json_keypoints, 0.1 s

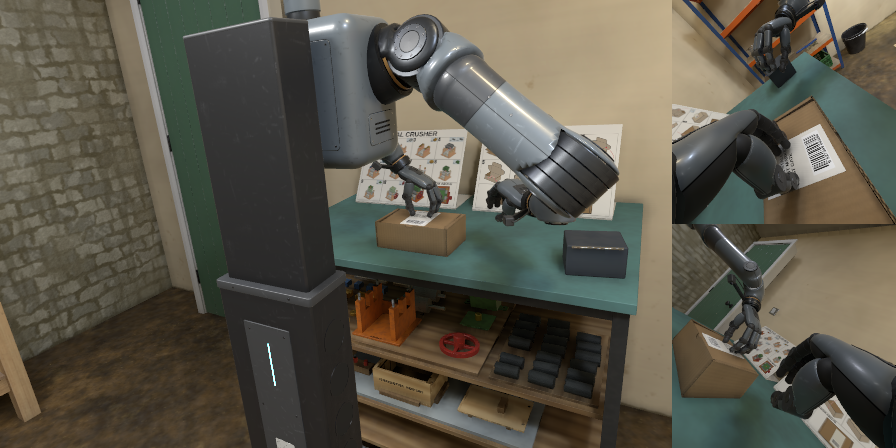R 445 -243 133, 53 47 -71, 52 48 71, 21, tips 17 28 123, 25 65 124, 6 66 125, -14 66 121. L 507 -16 96, 0 0 -100, -11 99 0, 36, tips 16 -21 124, 26 -74 125, 6 -73 124, -15 -74 121. Base. Camera -665 -506 482, 79 53 -30, 53 -84 -10
{"right": {"points": [381.0, -298.9, 217.7, 434.7, -252.8, 118.7, 455.7, -233.3, 147.5], "thumb": [16.9, 28.2, 123.2], "index": [25.2, 65.2, 124.4], "middle": [5.6, 65.7, 124.6], "ring": [-14.3, 66.0, 120.7]}, "left": {"points": [506.7, -15.6, 215.7, 504.1, 12.3, 95.7, 510.1, -43.4, 95.7], "thumb": [16.4, -20.8, 123.5], "index": [26.0, -73.7, 124.7], "middle": [5.6, -73.0, 124.1], "ring": [-15.0, -73.6, 121.1]}, "base": [0.0, 0.0, 0.000]}

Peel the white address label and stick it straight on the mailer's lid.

{"right": {"points": [381.2, -298.8, 217.2, 434.8, -252.9, 118.0, 456.1, -233.2, 147.1], "thumb": [16.8, 28.0, 123.3], "middle": [5.6, 65.2, 124.6], "ring": [-13.8, 66.2, 120.7]}, "left": {"points": [489.6, -14.7, 211.5, 486.4, 13.9, 91.6, 492.4, -42.5, 91.4], "thumb": [16.3, -20.3, 123.6], "index": [26.0, -72.7, 124.8], "middle": [5.6, -73.5, 124.4], "ring": [-15.4, -73.7, 121.1]}, "base": [0.1, 0.0, 0.000]}
